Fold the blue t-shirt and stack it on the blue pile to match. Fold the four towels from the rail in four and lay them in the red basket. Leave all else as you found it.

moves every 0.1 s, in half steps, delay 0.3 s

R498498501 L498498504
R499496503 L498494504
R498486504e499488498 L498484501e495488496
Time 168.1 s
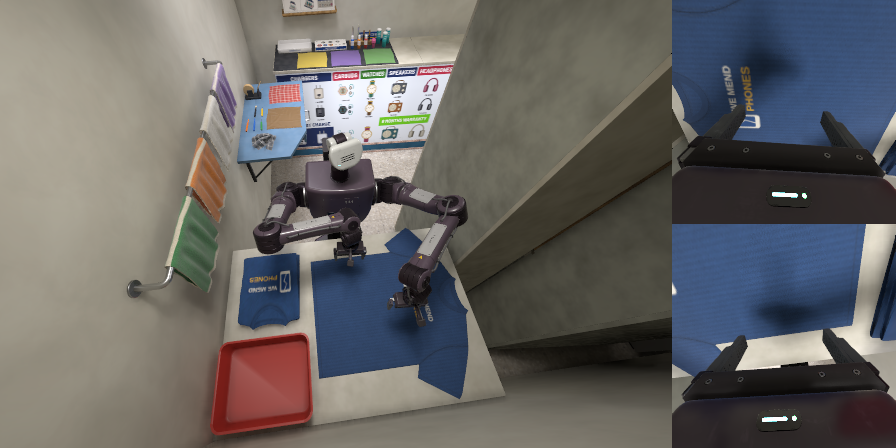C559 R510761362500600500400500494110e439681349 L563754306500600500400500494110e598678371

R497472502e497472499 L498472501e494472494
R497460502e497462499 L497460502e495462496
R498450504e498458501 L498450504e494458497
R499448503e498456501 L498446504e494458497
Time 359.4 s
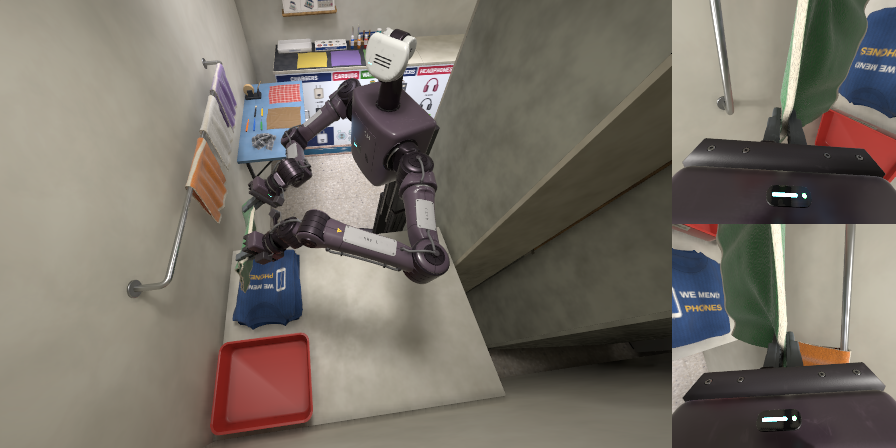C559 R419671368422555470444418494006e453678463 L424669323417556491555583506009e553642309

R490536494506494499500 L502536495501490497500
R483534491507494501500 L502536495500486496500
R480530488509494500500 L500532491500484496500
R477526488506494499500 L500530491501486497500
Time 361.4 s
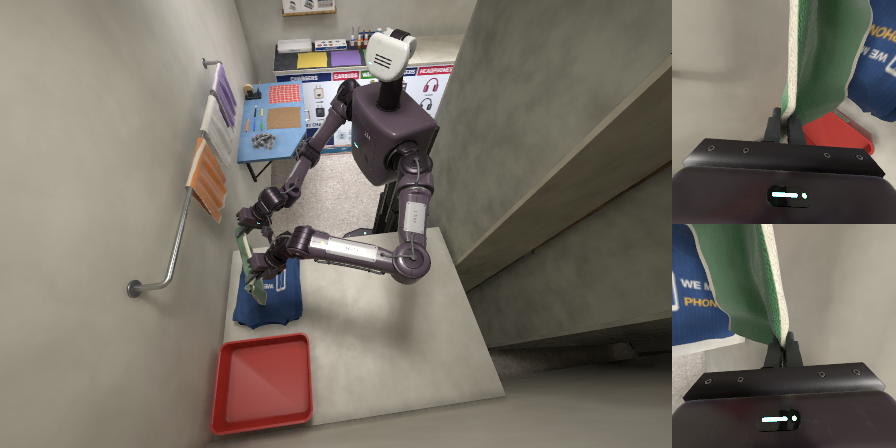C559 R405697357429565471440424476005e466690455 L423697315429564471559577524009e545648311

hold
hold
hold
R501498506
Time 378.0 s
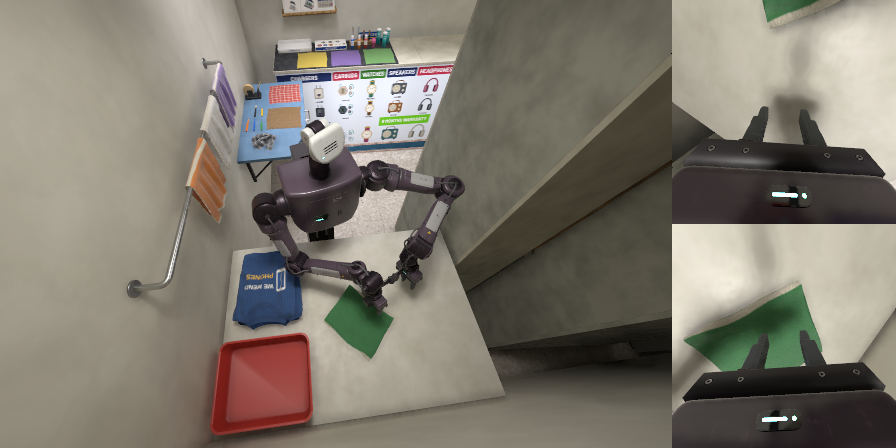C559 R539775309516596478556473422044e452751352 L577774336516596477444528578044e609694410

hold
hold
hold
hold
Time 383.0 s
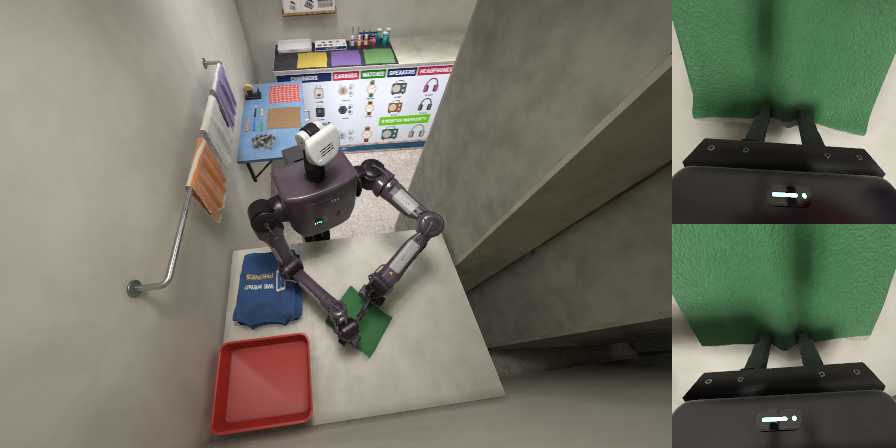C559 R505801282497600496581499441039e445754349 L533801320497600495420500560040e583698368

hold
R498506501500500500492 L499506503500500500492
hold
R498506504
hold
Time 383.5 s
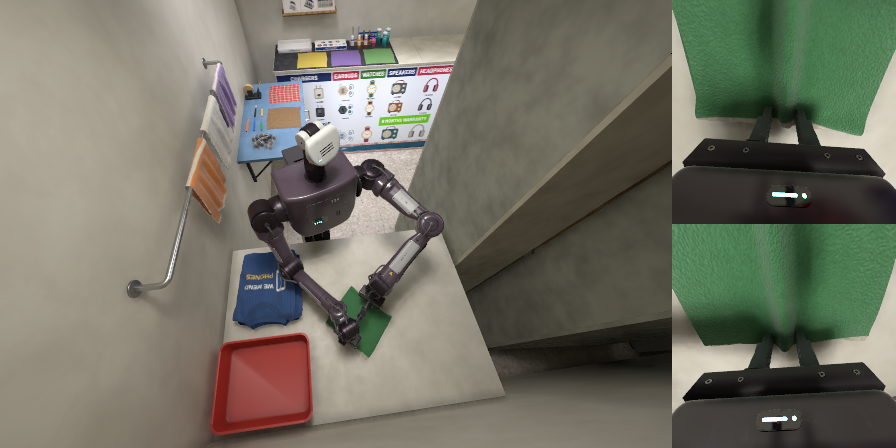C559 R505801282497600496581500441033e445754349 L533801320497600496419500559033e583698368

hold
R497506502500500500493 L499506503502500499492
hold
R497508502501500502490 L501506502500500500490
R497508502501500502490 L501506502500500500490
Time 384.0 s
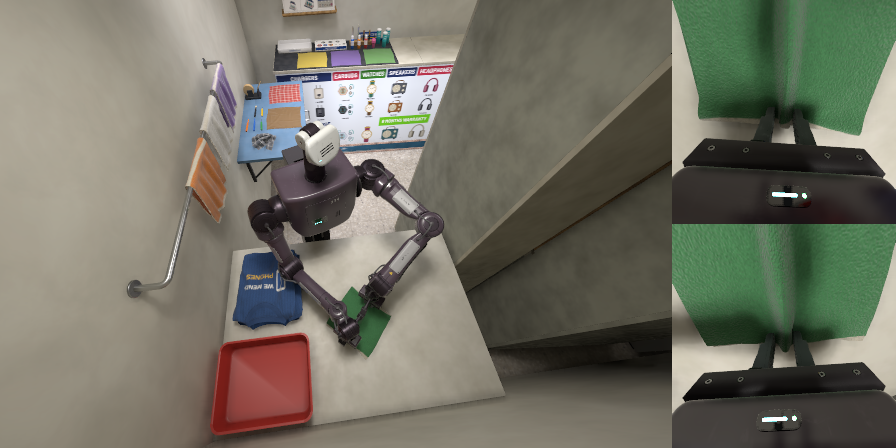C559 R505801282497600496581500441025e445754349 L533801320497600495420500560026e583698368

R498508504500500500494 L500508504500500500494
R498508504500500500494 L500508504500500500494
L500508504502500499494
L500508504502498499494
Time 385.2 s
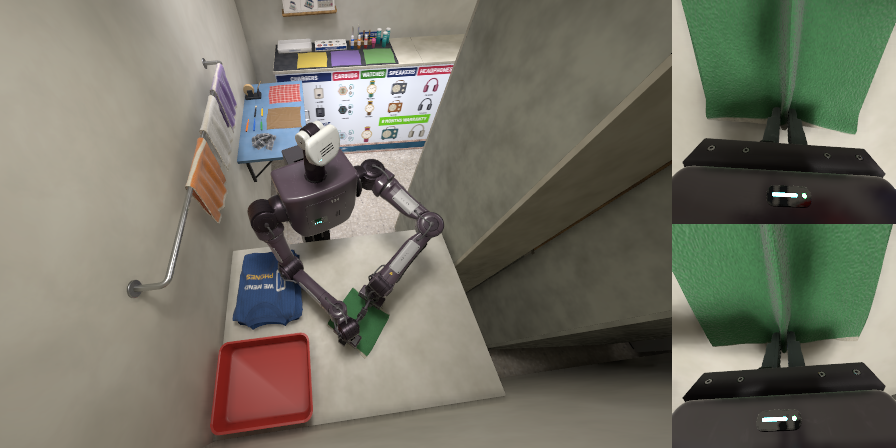C559 R506801282498600495581499441009e445754349 L533800320497600496419500559010e583698368

R499456503 L499454503499500498500
R499452503 L499446503498500497500
R498448501498500497500 L499442503497502495500
R499442498496502493500 L502436499496502493500e500462496
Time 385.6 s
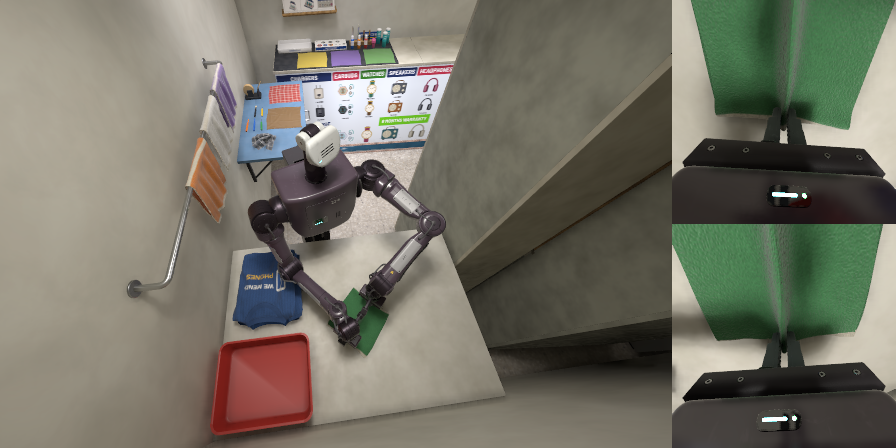C559 R505796282497600496581500441008e444754348 L534796320497600496419500559009e584696369

R501438497495502491500 L504432495494502490500e494444490
R502434495494502490500e503496485 L505432493493502488500e485428486
R501436493494502490500 L504436491495502487500e480422486
R502442492493502488500 L505442488493502488500e478428489
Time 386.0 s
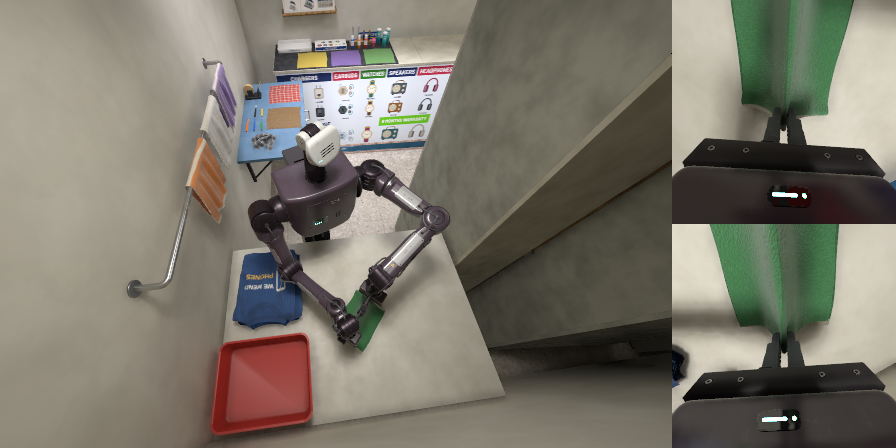C559 R505787282499600495580498441008e444754347 L534785320499600494420503560009e586689369

R503448489491502489500 L509450483492504486500e476438490
R505454484490504487500 L510456476490506487500e480456493
R507456475490506487500 L512458468489506485500e483470494
R510456469490508487500 L515460462489506485500e482476492
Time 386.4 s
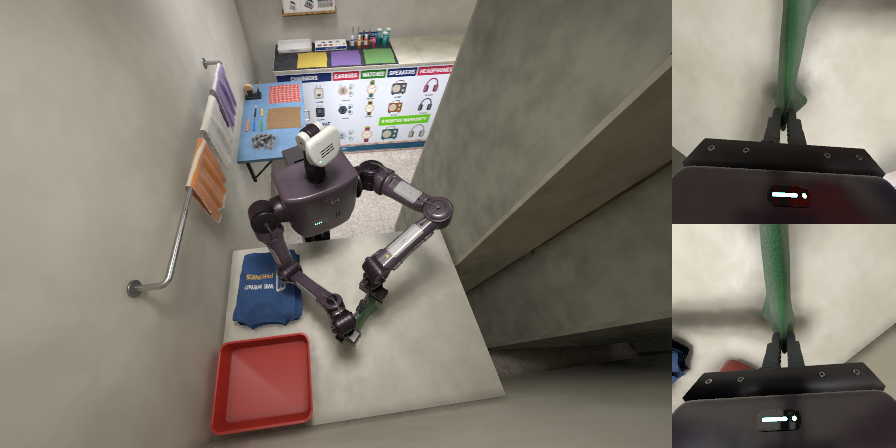C559 R506771280508599490579487440008e444753345 L535769317509599488422514560009e582673367

R512458461488508486500 L519460452489506485500e486488492
R514460455488506486500 L521462447488506486500
R515462450489506485500 L523466443489506488500
R516464443489506485500 L525466438490506487500
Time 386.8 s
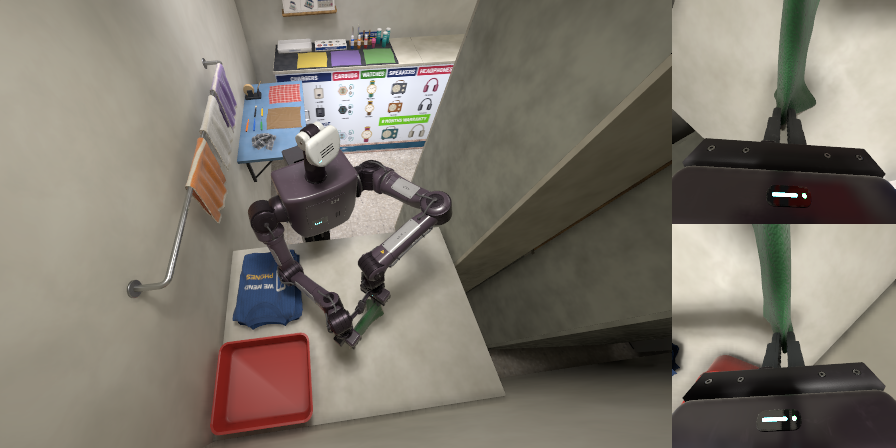C559 R508761274517597482574476438008e446752343 L538760310518596481426526562009e578664366

R517468440489506488500 L525470435490506487500
R517472437489506488500 L527474430489506488500
R519476436489506488500 L527478430489506488500
R519480436490506490500 L526482432490506487500e469496481
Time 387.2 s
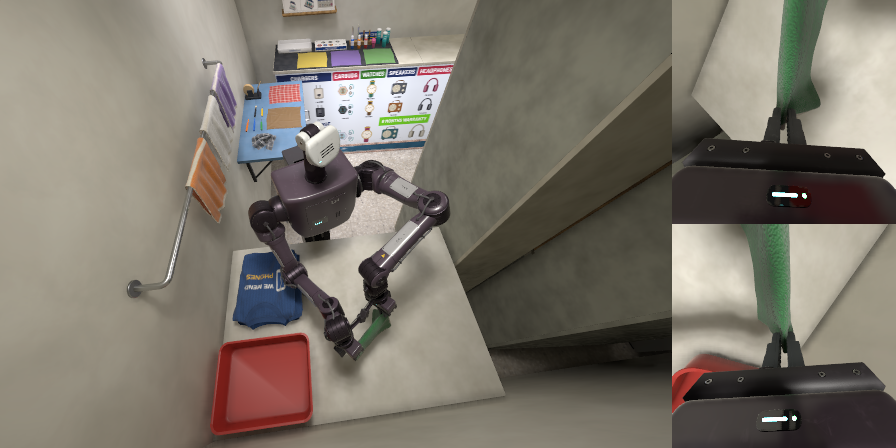C559 R511753263526593473568463437008e452749339 L543752297526593473432537563008e574662364

R520482438491506489500 L526486432491506489500
R517486440491504489500 L525488435492504491500
R516490443491504492500 L524492441492504491500
R514492448493504492500 L521494444493504492500
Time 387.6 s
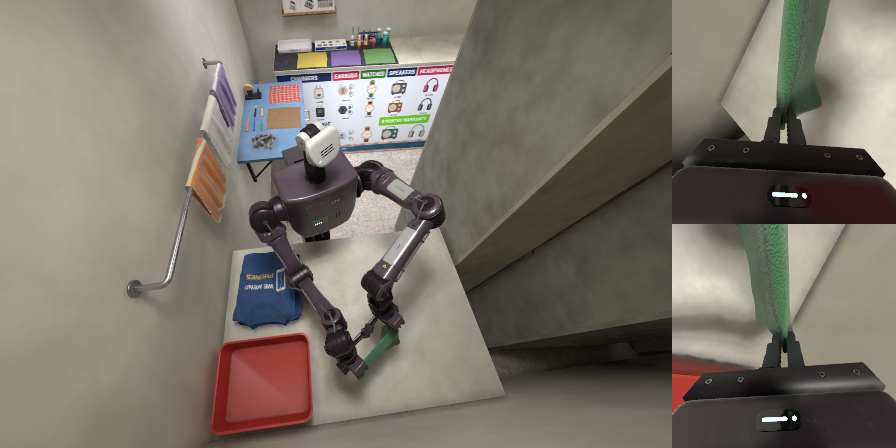C559 R516748248532588466562453437008e458743335 L549748281532588465439547563008e569661360

R513492458494504494500 L517496453494504494500
R508496477495502496500 L510498476495502496500
L502498496
R498496504
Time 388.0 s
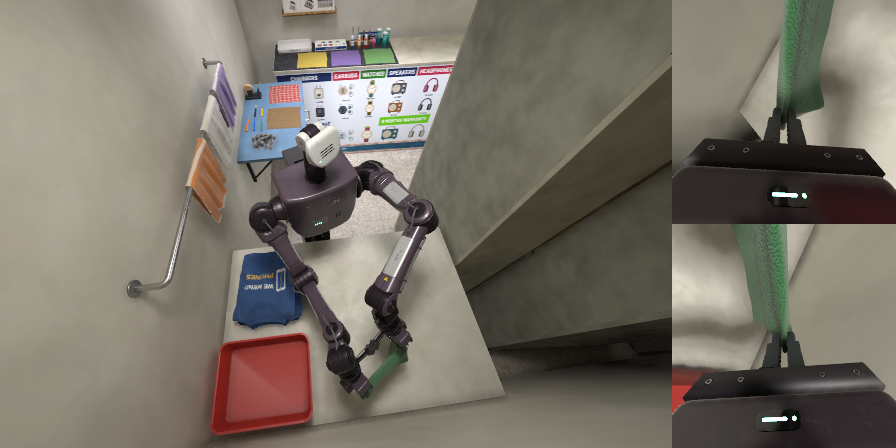C559 R520746235536584460557446438008e464737331 L555746266536584460444554562008e563663356

hold
hold
hold
L502500503
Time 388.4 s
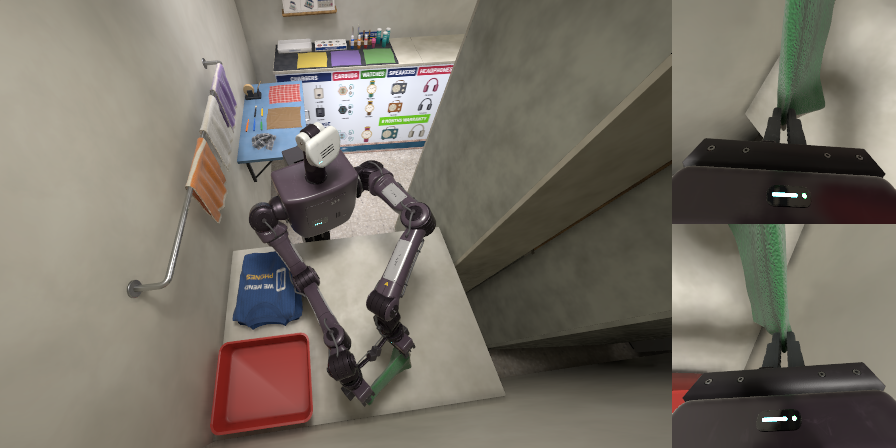C559 R521746231538583459555444438008e465736330 L556746263537583459445556562008e561664355

R501498502 L503500505
R501498502
L503498505
hold
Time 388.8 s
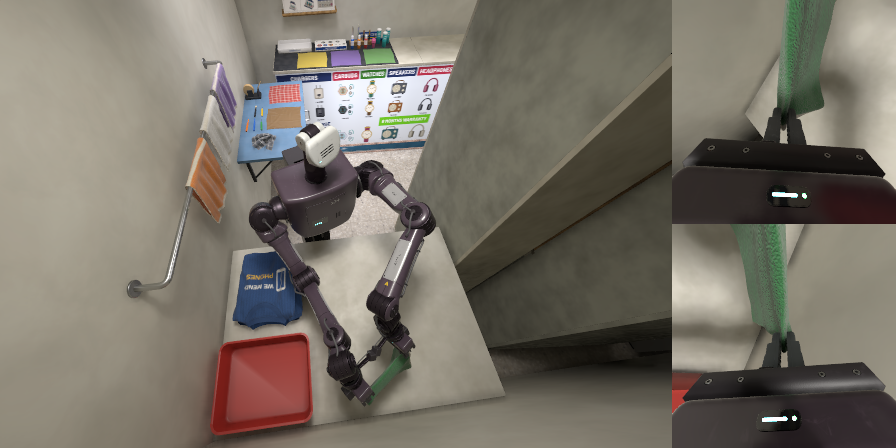C559 R521746231537583459555444438008e465736330 L556746263537583459445556562008e561664355

hold
hold
hold
hold
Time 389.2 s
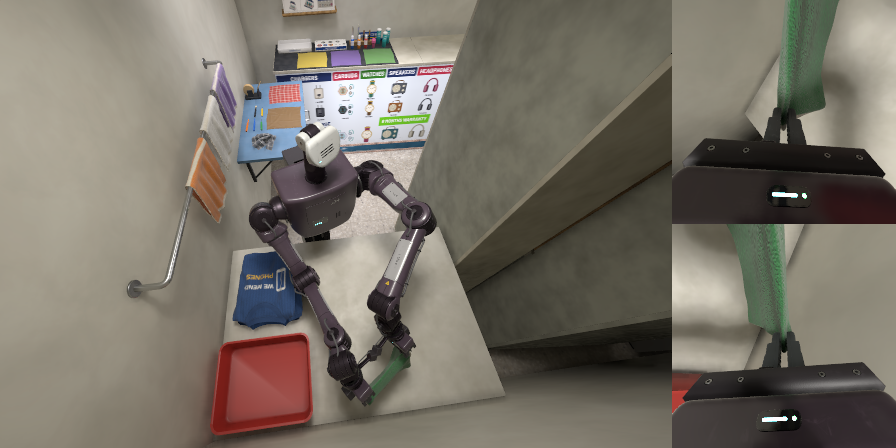C559 R521746231538583459555444438008e465736330 L557746263537583458445556562008e562664355

hold
hold
hold
hold
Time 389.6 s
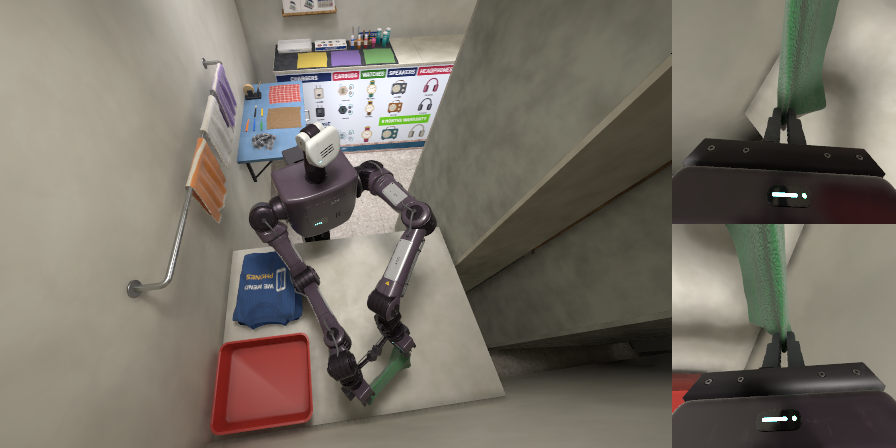C559 R521746231538583459555444438008e465736330 L557746263537583458445556562008e562664355

B500500496
B500499487
B501499474
B501498460
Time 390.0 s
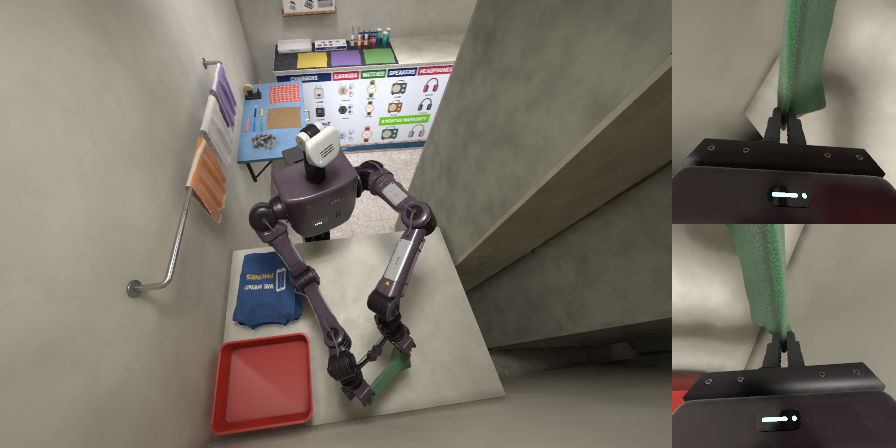C559 R521746231538583459555444438008e465736330 L557746263537583458445556562008e562664355

R493500499499502498500 B501498449
B501497440
L498498504 B501497433
B501497429
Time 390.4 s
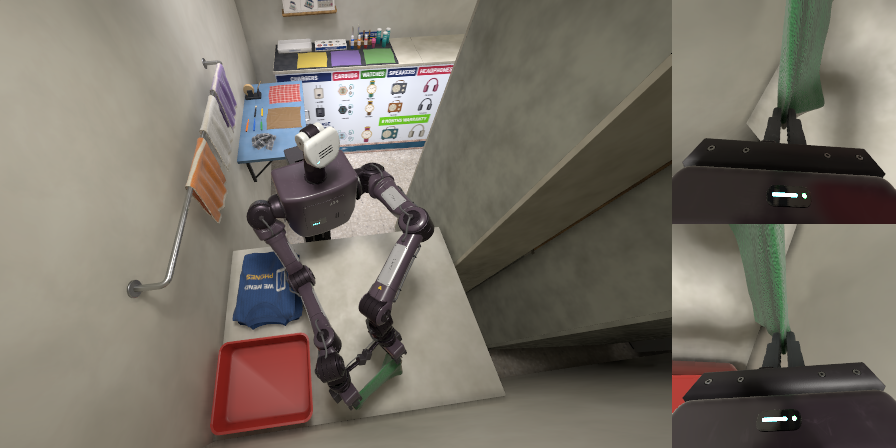C559 R507746228534583456551444434008e459736330 L545746257534583456449556566008e557664348

B501497427
B501497427
B501497430
B501497436
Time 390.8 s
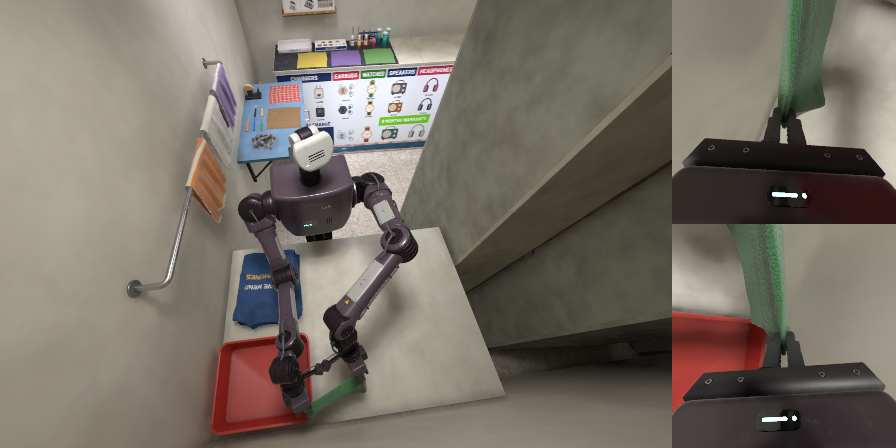C559 R468746224525583450536444425008e442736334 L511746244525583450464556574008e542664332

B501497443
B501498453
B501499465
B500499478
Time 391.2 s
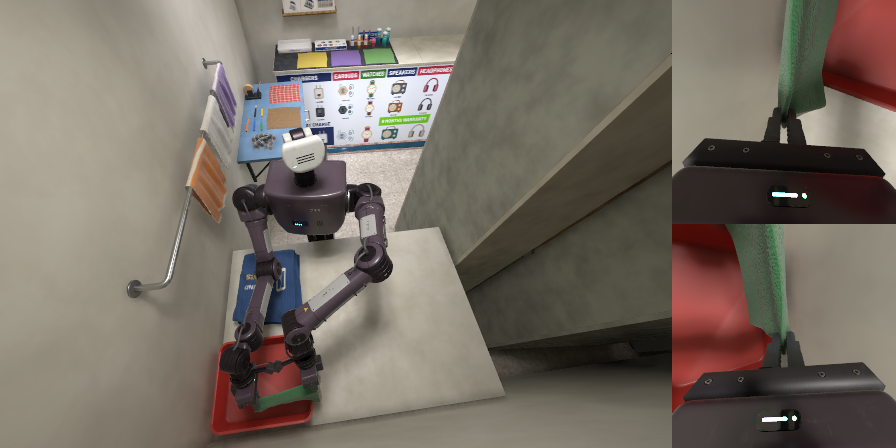C559 R426746228514583445519444420008e425736342 L473746239513583445481556580008e522664318

B500500490
R504496502
hold
hold
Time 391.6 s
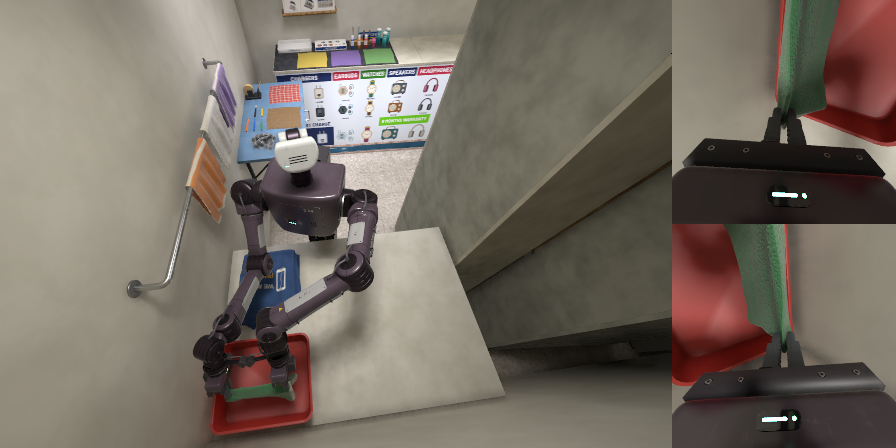C559 R405746234507583444510444418008e416736347 L452746240507583444490556582008e510664312

hold
hold
R500498504
R502498503
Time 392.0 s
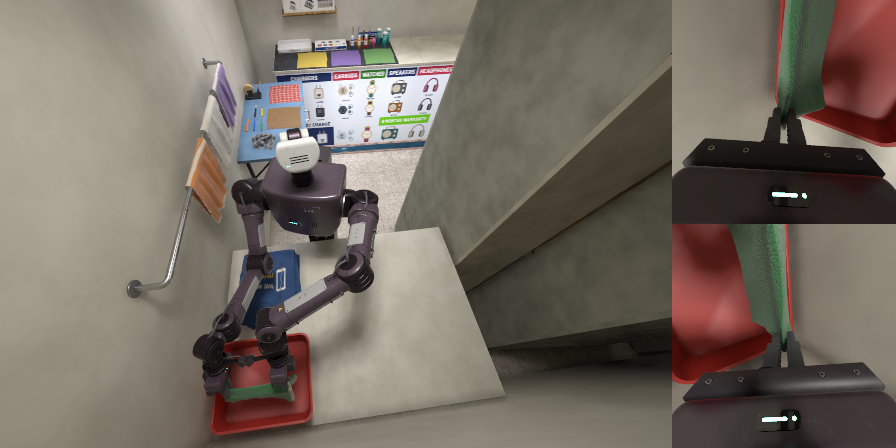C559 R405746234507583444509444418008e416736347 L453746240507583444490556582008e510664312

hold
hold
R499506487497500499500 L501506486497500499500
R498514469 L498516469
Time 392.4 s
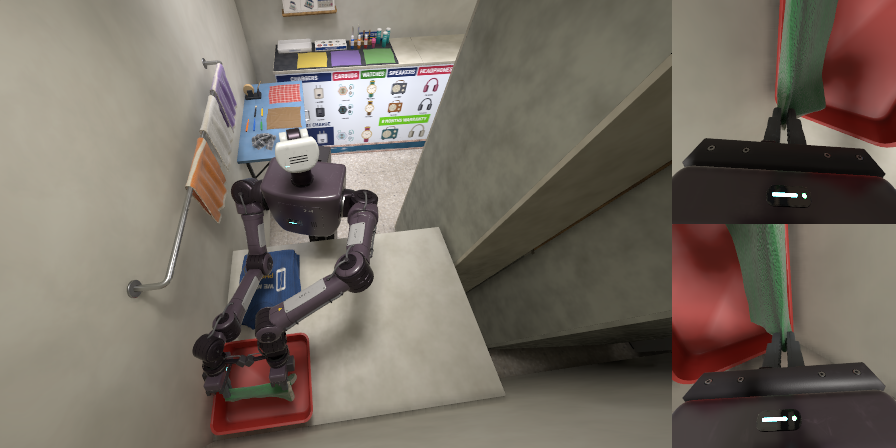C559 R405746234507583444509444418008e416736347 L452746240507583444490556582008e510664312

R499524457497500499500 L500526459496502498500
R498530455496502500500 L499530454495502498500
R500536456493502499500 L500536456493500499500
R501538461493500499500 L501540461493500499500
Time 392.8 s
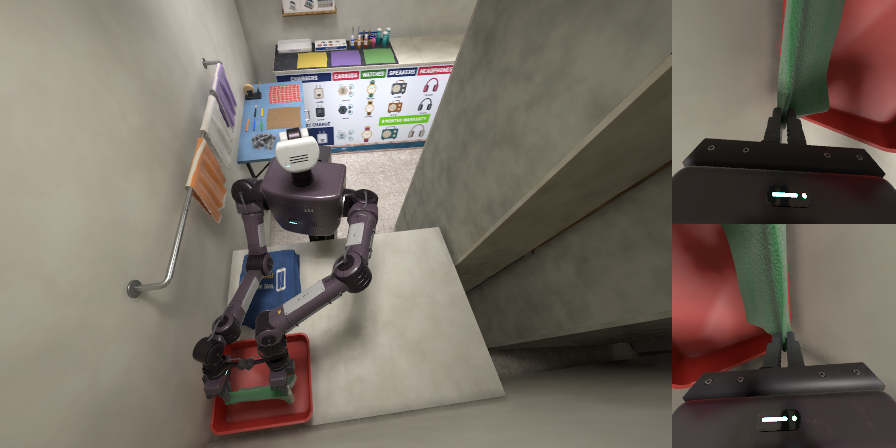C559 R405748231507582443509443419008e417734346 L452748236507582444490557582008e508667312

R501542469494500501500 L500544468493502499500
R500546475494502501500 L502546476495502498500
R501548481 L504548482495502498500
R502548487497500499500e491484489 L504548486e482560505
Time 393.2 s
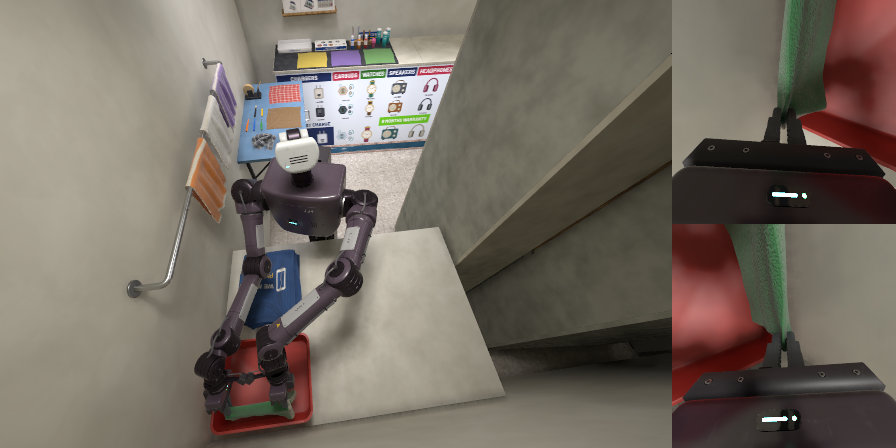C559 R405756220508580441509440420008e416729341 L452756226508580441490560579008e502675312

R502542495497500499500e493482488 L503544494e485560506
R502536499497500499500 L503538498497500499500
R501526506 L504528507
R498522517 L501522518
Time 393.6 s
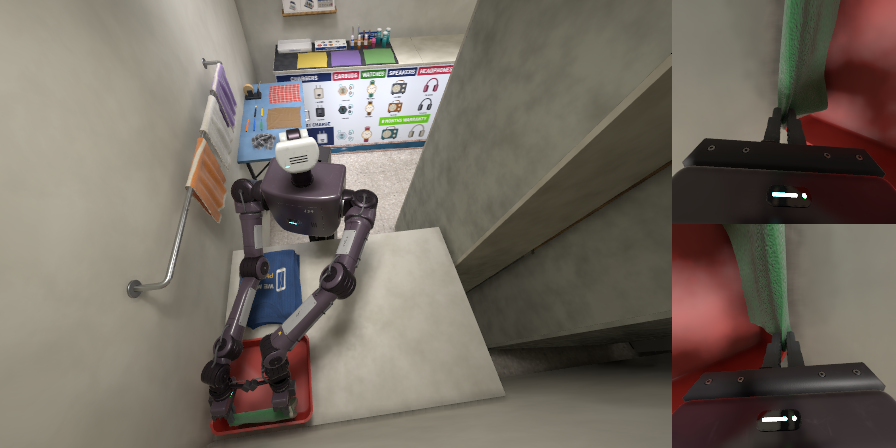C559 R405767215507578438509438422008e415726339 L452767220507578438491562578008e498686312

R499514523 L501512522
R499510526 L501508527500500500500
R499506531 L502506531501500502500
R497504536503502501500 L499506535503500501500
